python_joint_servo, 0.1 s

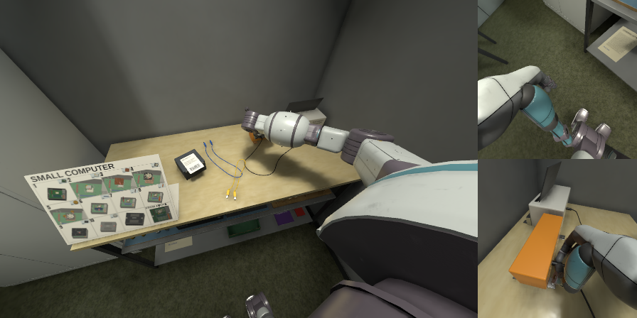R joints 58 55 -57 89 28 -95 149, 720 -540 840, 40 -7 -91, -35 -93 -8, 0, tips 22 44 133, 27 68 137, 9 56 79. L joints -36 14 -1 132 -1 -75 77, 138 238 651, -18 -44 -88, -40 -79 47, 119, tips 21 14 152, 30 -130 154, 6 -130 154. Torso joints 524. Base. Head -31 49. Camera 149 -40 1496, 56 -33 -76, -51 -86 0
right.servo_j([1.020, 0.952, -0.992, 1.547, 0.482, -1.652, 2.601])
right.gripper.move(0.000)
right.move_thumb(0.022, 0.044, 0.133)
right.move_index(0.027, 0.068, 0.137)
right.move_middle(0.009, 0.056, 0.079)
left.servo_j([-0.628, 0.246, -0.025, 2.298, -0.011, -1.301, 1.344])
left.gripper.move(0.119)
left.move_thumb(0.021, 0.014, 0.152)
left.move_index(0.030, -0.130, 0.154)
left.move_middle(0.006, -0.130, 0.154)
torso.move(0.524)
base.move(0.000, 0.000, 0.000)
head.move(-0.535, 0.856)

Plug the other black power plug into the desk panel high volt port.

right.servo_j([1.018, 0.954, -0.990, 1.551, 0.483, -1.655, 2.603])
right.move_thumb(0.023, 0.048, 0.131)
right.move_index(0.028, 0.064, 0.134)
left.move_thumb(0.021, 0.013, 0.152)
